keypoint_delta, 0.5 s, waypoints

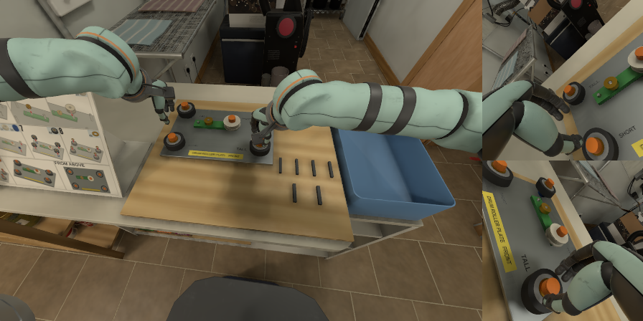R 41 361 323, 0 100 0, -39 0 92, 29, tips 13 18 105, 18 60 106, 3 60 105. L -194 307 361, 0 100 1, 5 1 -100, 33, tips 13 -17 104, 18 -62 105, 3 -62 106. Base. Head 7 42. Camera 445, -2 82 57, 100 3 0

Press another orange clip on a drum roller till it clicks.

R500508500498499505502499497t500502500i500498500m500499500 L500500500500500495500500504t500500500i500500500m500500500 B500500500
